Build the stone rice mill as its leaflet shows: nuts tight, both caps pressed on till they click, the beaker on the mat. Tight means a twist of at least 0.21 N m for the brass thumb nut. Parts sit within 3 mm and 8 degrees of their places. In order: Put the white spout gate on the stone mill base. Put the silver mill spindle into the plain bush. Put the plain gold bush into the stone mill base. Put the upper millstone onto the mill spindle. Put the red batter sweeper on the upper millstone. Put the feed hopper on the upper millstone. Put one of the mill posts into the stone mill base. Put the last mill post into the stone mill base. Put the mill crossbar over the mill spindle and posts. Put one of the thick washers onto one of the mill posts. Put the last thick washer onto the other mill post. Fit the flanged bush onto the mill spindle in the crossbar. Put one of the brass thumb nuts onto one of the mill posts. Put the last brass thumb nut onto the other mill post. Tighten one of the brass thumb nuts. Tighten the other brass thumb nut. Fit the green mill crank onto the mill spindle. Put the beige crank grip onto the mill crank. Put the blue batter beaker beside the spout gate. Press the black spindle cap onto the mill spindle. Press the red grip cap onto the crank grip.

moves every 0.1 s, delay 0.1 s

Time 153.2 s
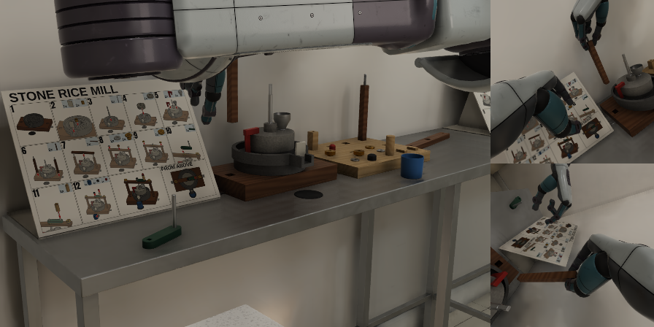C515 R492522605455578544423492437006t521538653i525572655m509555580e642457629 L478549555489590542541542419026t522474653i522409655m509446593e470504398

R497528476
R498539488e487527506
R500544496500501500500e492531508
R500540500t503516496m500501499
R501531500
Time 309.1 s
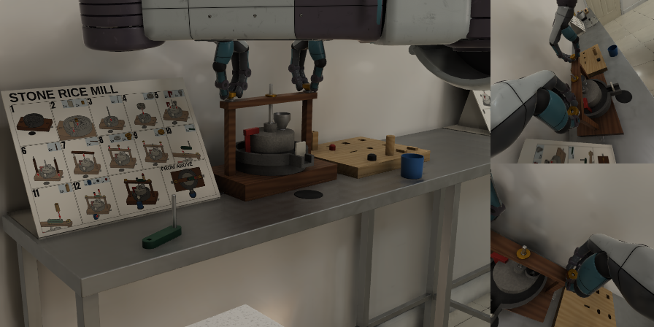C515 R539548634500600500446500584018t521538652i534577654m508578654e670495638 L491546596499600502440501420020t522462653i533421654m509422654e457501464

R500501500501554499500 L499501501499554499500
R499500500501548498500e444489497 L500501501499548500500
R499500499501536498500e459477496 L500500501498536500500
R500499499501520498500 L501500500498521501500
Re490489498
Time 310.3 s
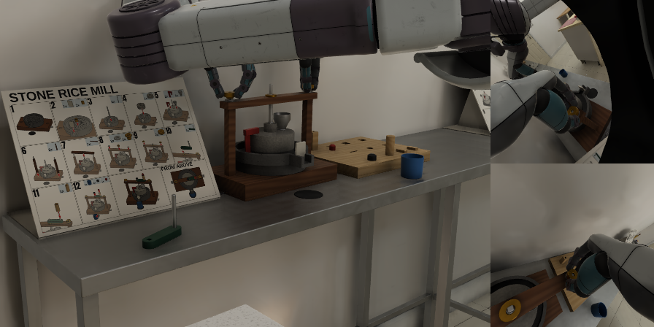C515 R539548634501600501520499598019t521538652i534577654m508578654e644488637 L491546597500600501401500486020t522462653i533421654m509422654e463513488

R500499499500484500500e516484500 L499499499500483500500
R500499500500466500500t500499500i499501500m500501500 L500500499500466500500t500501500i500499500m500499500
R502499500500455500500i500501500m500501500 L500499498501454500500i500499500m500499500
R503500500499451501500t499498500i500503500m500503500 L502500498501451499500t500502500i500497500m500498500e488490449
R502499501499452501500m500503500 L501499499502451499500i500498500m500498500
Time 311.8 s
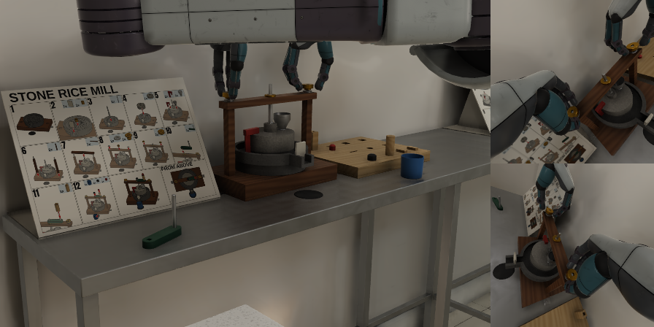C515 R540547634500600501400500498030t521533653i534583655m509583654e680491636 L491545596500600501537501407029t521467653i534417655m509417655e457503463

R499501501499458500500e472550503 L502499502499458501500
R500501502499454500500e459550502 L501500502499454501500
R500501501499449499500t500499500 L501500503499449501500
R499502501499449499500 L501502502499450501500e515498555
R497500500499458499500 L501500502499458502500e515484547
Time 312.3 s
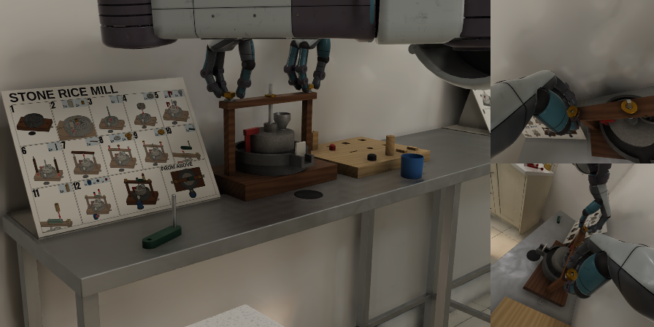C515 R540547635499600501428500430030t521533653i534583655m509584654e665511637 L492545596500600501591500458030t521467653i534417655m509417655e461501482

R498500499499471498500 L501499500498471502500e511477532
R500499498500485498500 L501498499498485501500
L501499499
hold
hold
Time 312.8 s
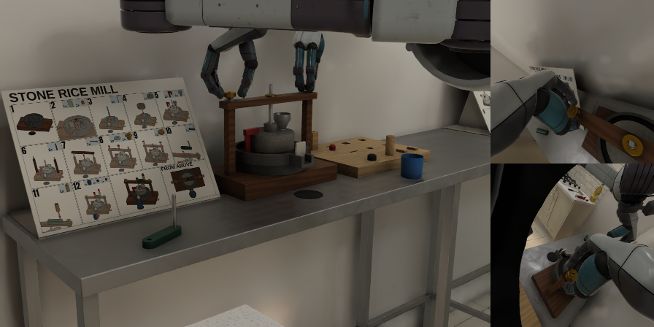C515 R539547635500600500465500406031t521532653i534583655m509584654e651512637 L492545597499600500600501500030t521467653i534417655m509417655e465496496

hold
hold
Rt500503500i500497500m500497500 Lt500497500i500503500m500503500
Rt500506500i500495500m500495500 Lt500495500i500505500m500505500e500492499
Ri500495500 Li500505500m500505500
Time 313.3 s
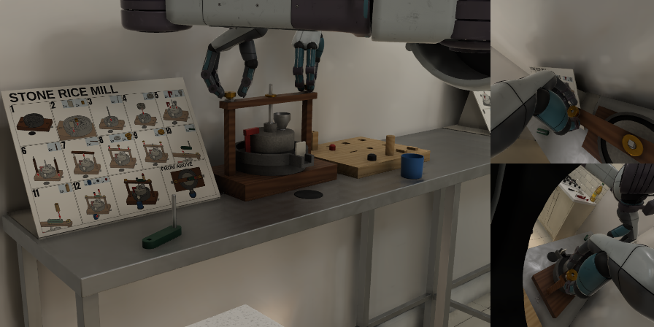C515 R539547635500600500465500406028t521534653i534582655m509582654e651511637 L492545597499600500600501500027t522466653i534418655m509418655e465496496

Rt500505500i500494500m500495500 Lt500496500i500505500m500500499
Rt500501500i499499500m500499500 Lt500498499i500501499m500502499
Rt501507498i499497499m500498499 Lt501492498i499504499m500505498
Rt502514496i499494498m499495498 Lt501488497i499505498m500507498
Rt502519494i499491497m499492497
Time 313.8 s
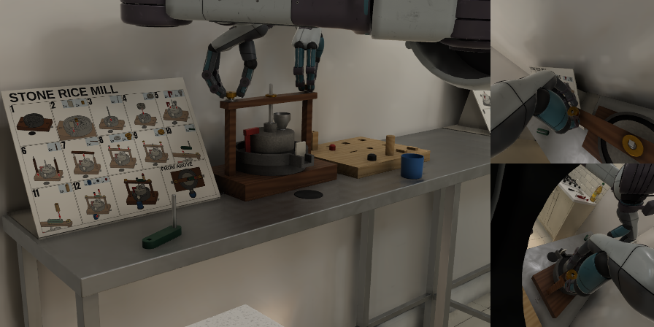C515 R539547634500600500465500406022t521536654i534579655m509579655e651511637 L492545597499600500600501500022t522463653i534421654m509421654e465494496

L500500500t501488497i499506498e501495501
Ri498490497m500492497 Lm500506498e500491499
R500500499 L499500500e500489499
Le500490499
R500500500500507500500 L499499500500507500500e499482493
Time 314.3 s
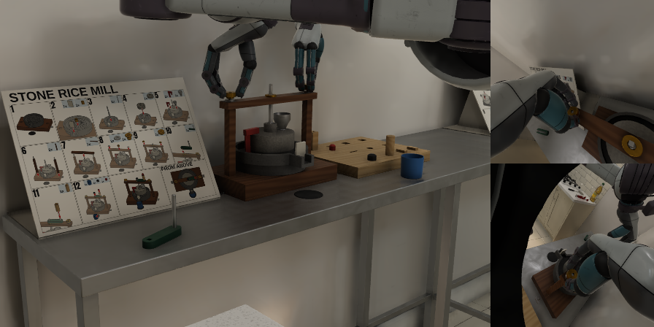C515 R539547634500600500465500406019t521539653i534579655m509578654e651511637 L492546597499600500600501500020t522462653i534422654m509422654e465491496

R500501501500524500500 L500500500500524500500e493483476
R501501500500540500500 L500501499500540500500t500487497
R501501499501550501500e553494500 L500501497501550500500t500486496i499507499m499507498
R500501499501553501500e556473499 L499501497501552500500t500484495i499508498m499508497
R500501500500549502500e548463498 L498501498501549499500
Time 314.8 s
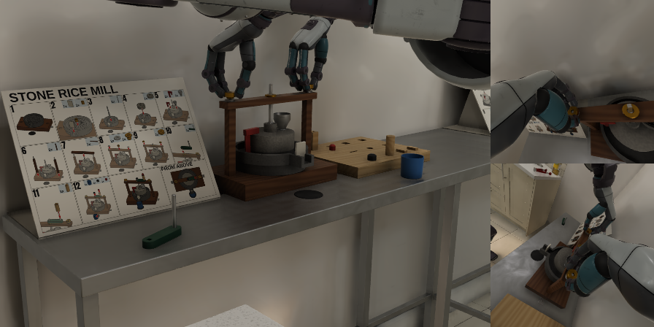C515 R539547634501600501421501439019t521539653i534579655m509578654e664511638 L492545597498600500585502447019t522461653i534421655m509422654e461486483

R501501500500544502500 L498501499501544499500
R501501500500541502500 L498501500501541499500
R500501500500540501500e515486498 L498501500501540499500
R500501500500539501500 L498501500501539498500
R500501500501538501500 L498501499501539498500
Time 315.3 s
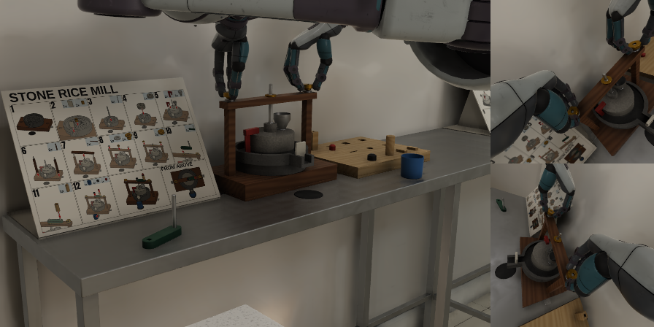C515 R539548634500600500400500508019t521539653i534579655m509578654e679498637 L492546596497600501527501404019t523461653i534422654m508422654e458490464

R500501500501538500500 L498501500501538499500e499507490
R500501501501538500500 L498501501500538499500
R500502501501538500500 L499501501500538499500
R500502501501540500500e472495503 L500501501500540499500e501526515
R499501501501542499500 L499501501500542499500e503541525
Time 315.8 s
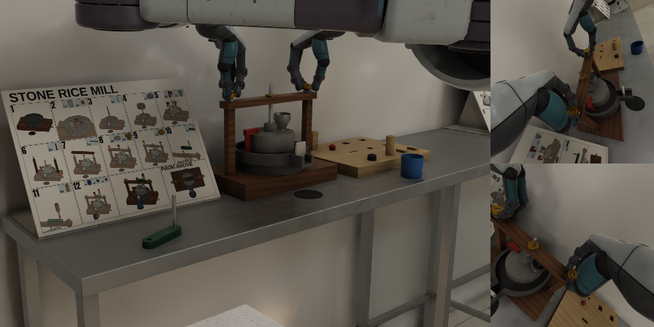C515 R539548634499600500426499567019t521539653i534579655m509578654e676495637 L491545596498600502463501407019t523461653i534422654m508422654e457494460

R498501500501544499500 L499501501499544499500e506549535
R499502500501549498500 L499502501498550499500e511548549
R500501500501553498500e440495499 L500502501498554500500
R500501500501547499500e448487497 L500501501499547500500t499485496
R499501500501535499500e460476495 L500501501499535500500
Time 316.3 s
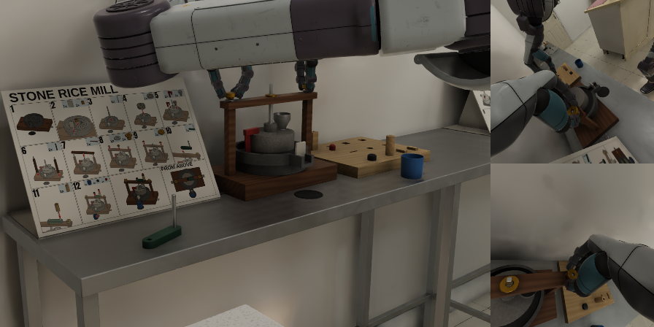C515 R539548634500600500498500600019t521538653i534578655m509578654e655493638 L491546596500600503407501464019t523461653i534422654m508422654e461514478

R500501499501519498500 L501501500498519500500
hold
L500501500
hold
hold
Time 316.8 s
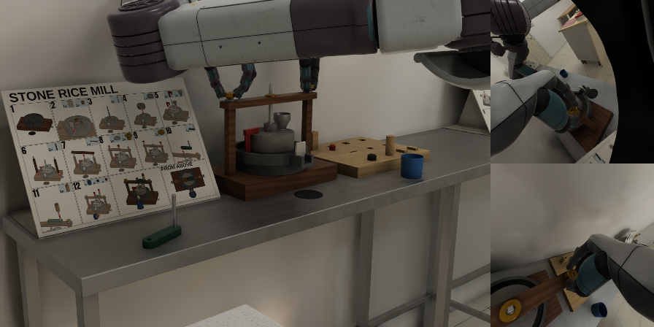C515 R539548634501600501521498598019t521538653i534578655m509578654e644487637 L491546596500600501401500486019t522461653i534422654m508422654e463513488

R500500500t500508498i499495499m500496499e499493499 L499501500t499492498i499504499m500504499
R500500499500497500500t499500500i500499500m500499500e503487499 L499500500500498500500t501500500i500501500m500501500
R500500499500482500500t500499500i500501500m500501500e518483500 L499500500500482500500t500501500i500499500m500499500
R501500500499465500500 L499501499500464500500
R502499501499454500500t500500499i500501500m500502500 L500500498501453500500t500500499i500498500m500499500
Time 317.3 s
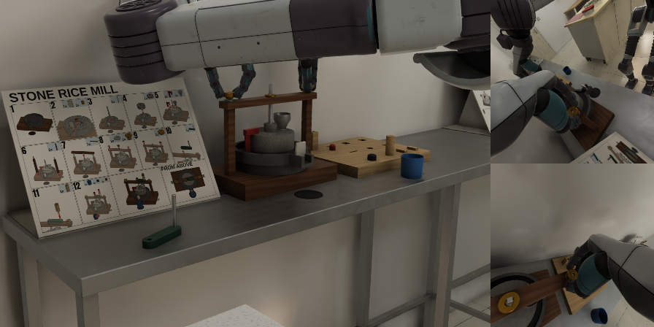C515 R539548634501600502506498600022t521536653i534580655m509578654e646483636 L490546597500600501404500471022t522463653i534421654m508421654e463513486

R502499501499451501500t500499500i500501500m500502500 L501500498501450500500t500501500m500499500e489492449
R502499501500452501500t500497500i500503500m500504500 L502500499502452500500t501503500i500496500m500497500
R501499501500455502500i500504500 L501499499502455500500m500497500
R501500501499457502500i500503500 L501500499502457499500i500498500e496490472
R500499501499459502500i500501500 L500499500502459499500
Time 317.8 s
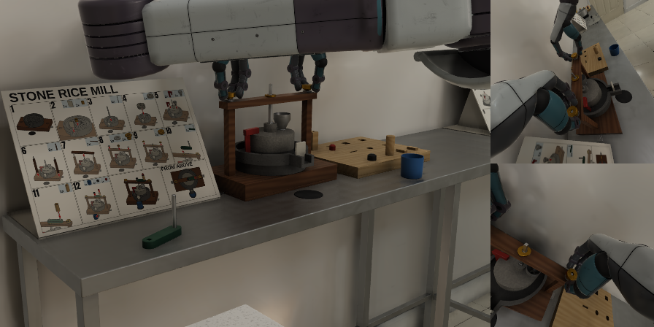C515 R539548634502600502432500574029t521534653i534583655m509583654e669485637 L491546596499600500455500411029t522466653i534417655m508417654e458510465

R500499501499460502500e526505497 L501499500502460500500t499500500e498483488
R500500501499461501500 L502499500502461501500
R501499502499462501500 L501499500501462501500t499501500e499488502
R500499502498463501500 L502501500501463500500
R499500502498463501500 L501499501501463500500m501500500
